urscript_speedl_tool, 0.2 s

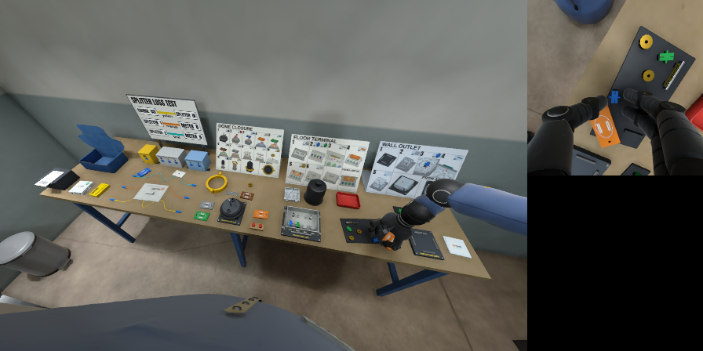R 530 794 337, -3 100 6, -33 -7 94, 24, tips 0 -24 177, 15 23 178, -15 23 178. Base. Camera 845, 0 74 68, 100 1 0

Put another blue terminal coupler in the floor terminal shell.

speedl(in_tool([-0.003, -0.010, 0.059, 0.05, -0.02, 0.00]), a=5)
rq_move(215)
set_thumb([0.000, 0.000, 0.000])
set_index([0.000, 0.000, 0.000])
set_middle([0.000, 0.000, 0.000])
set_base([0.000, 0.000, 0.00])
